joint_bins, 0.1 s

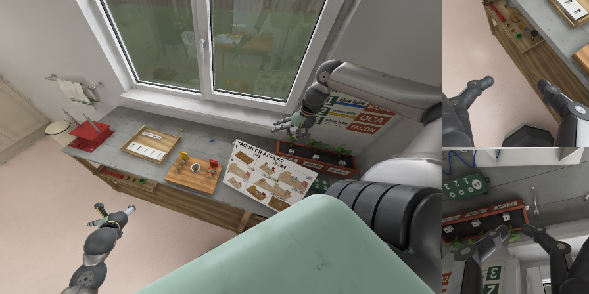R joints 126 85 -129 100 -84 -5 66, 430 -575 1114, 7 -11 -99, 79 61 -1, 16, tips 0 -18 145, 23 102 129, 0 15 146, -23 102 129. L joints -17 37 -22 122 14 -60 128, 482 285 949, 67 12 -73, 17 -99 -1, 62, tips 0 41 145, 23 -102 129, 0 -39 147, -23 -102 129. Torso joints 909. Base. Head -25 50. Camera 123 -36 1631, 58 -27 -77, -42 -91 0

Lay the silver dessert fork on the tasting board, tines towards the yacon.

128 128 128 127 128 128 128 32 128 128 128 128 128 128 128 128 128 128 128 128 128 128 128 128 128 128 128 126 128 128 128 128 128 128 128 128 128 128 128 128 128 129 116 135 128 128
